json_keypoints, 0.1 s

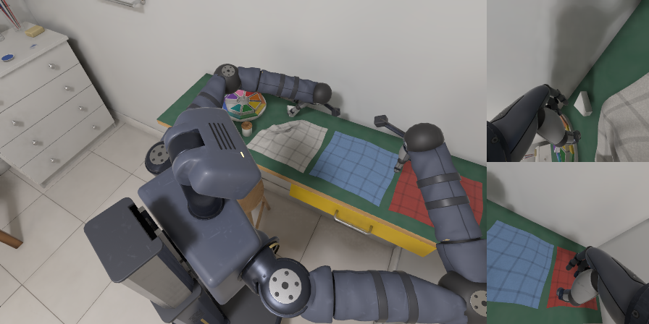R 576 -221 997, 0 0 -100, 100 0 0, 25, tips 15 19 125, 15 75 126, 7 44 74, -10 40 66, -21 39 60. L 633 242 890, -28 52 -81, -88 -48 0, 39, tips 15 -10 124, 15 -84 126, 6 -44 74, -10 -40 66, -21 -39 60. Base. Camera -58 -277 1643, 37 47 -80, 74 -67 -5
{"right": {"points": [576.7, -220.3, 1116.9, 553.6, -220.9, 996.9, 599.0, -220.8, 996.8], "thumb": [14.8, 18.9, 124.6], "index": [15.1, 74.8, 125.8], "middle": [6.6, 43.6, 73.7], "ring": [-9.8, 40.3, 65.9], "little": [-21.4, 39.3, 59.6]}, "left": {"points": [667.0, 179.9, 986.7, 607.3, 227.8, 889.6, 659.4, 256.3, 889.9], "thumb": [15.0, -9.7, 124.3], "index": [15.2, -84.2, 125.5], "middle": [6.4, -43.9, 74.1], "ring": [-9.8, -40.0, 66.1], "little": [-21.5, -39.5, 60.0]}, "base": [0.0, 0.0, 0.000]}

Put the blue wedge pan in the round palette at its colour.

{"right": {"points": [576.6, -220.1, 1117.3, 553.5, -220.7, 997.4, 599.0, -220.5, 997.2], "thumb": [14.7, 19.0, 124.6], "index": [15.1, 74.7, 125.8], "middle": [6.6, 43.6, 73.1], "ring": [-9.9, 40.4, 65.6], "little": [-21.2, 39.3, 59.7]}, "left": {"points": [677.0, 170.6, 978.2, 612.1, 224.7, 888.0, 663.4, 254.9, 888.8], "thumb": [15.0, -9.2, 124.3], "index": [15.2, -84.6, 125.5], "middle": [6.4, -43.9, 73.6], "ring": [-9.6, -40.2, 65.8], "little": [-21.3, -39.5, 60.1]}, "base": [-0.1, 0.0, 0.000]}
